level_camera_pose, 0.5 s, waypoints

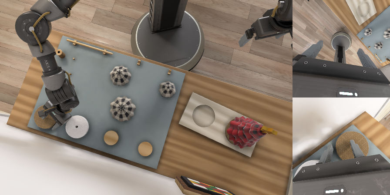R -425 1135 69, -58 71 -40, -67 -13 73, 55. L 363 773 311, 0 100 0, -97 0 -23, 110. Base. Camera 1182, 0 99 16, 100 0 0
R394784267442571460433487573055 L591693328500600500403500477110 B500500500

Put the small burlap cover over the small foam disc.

R394786268441570460433486573055
